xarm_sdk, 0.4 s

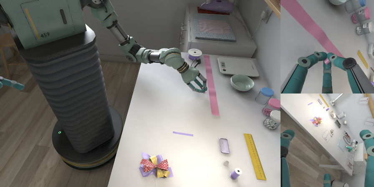R 423 -240 1116, 65 56 -52, 76 -55 35, 142, tips 0 -82 147, 71 41 147, -71 41 147. L 537 535 796, 64 42 -64, 53 35 77, 0, tips 0 7 148, 8 -4 147, -6 -4 148. Camera 903 -124 1469, -57 40 -72, 58 82 -1
right.set_servo_cartesian([423.0, -240.4, 1115.6, 146.1, -51.5, 81.7])
right.set_gripper_position(850)
right.move_thumb(0.0, -81.8, 146.7)
right.move_index(70.7, 40.8, 146.7)
right.move_middle(-70.7, 40.8, 146.7)
left.set_servo_cartesian([537.4, 535.4, 796.4, 129.8, 0.2, 123.4])
left.set_gripper_position(0)
left.move_thumb(0.0, 6.6, 148.3)
left.move_index(8.1, -3.8, 147.4)
left.move_middle(-6.5, -3.6, 147.7)

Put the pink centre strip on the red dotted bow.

right.set_servo_cartesian([423.0, -240.5, 1115.4, 146.1, -51.5, 81.7])
left.set_servo_cartesian([543.7, 516.3, 830.9, 129.9, 0.2, 123.4])
left.set_gripper_position(3)
left.move_thumb(0.0, -6.7, 141.0)
left.move_index(-5.5, 3.3, 138.9)
left.move_middle(8.0, 4.4, 139.1)
